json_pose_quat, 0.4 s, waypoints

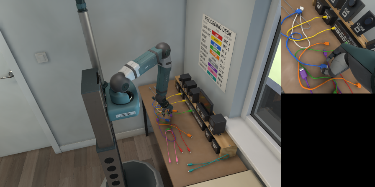R 380 188 60, -22 0 -97, 92 32 -21, 17, tips 15 25 124, 15 69 125, 6 44 74. Base. Camera 39 -998 1219, 10 79 -60, 98 -20 -9
{"arm": {"position": [0.380, 0.188, 0.060], "rotation": [0.091, -0.577, -0.809, 0.066], "gripper": 0.017, "thumb": [0.015, 0.025, 0.124], "index": [0.015, 0.069, 0.125], "middle": [0.006, 0.044, 0.074]}, "base": [0.000, 0.000, 0.000]}

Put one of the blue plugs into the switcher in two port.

{"arm": {"position": [0.377, 0.189, 0.054], "rotation": [-0.039, -0.429, -0.901, 0.051], "gripper": 0.016, "middle": [0.006, 0.043, 0.074]}}
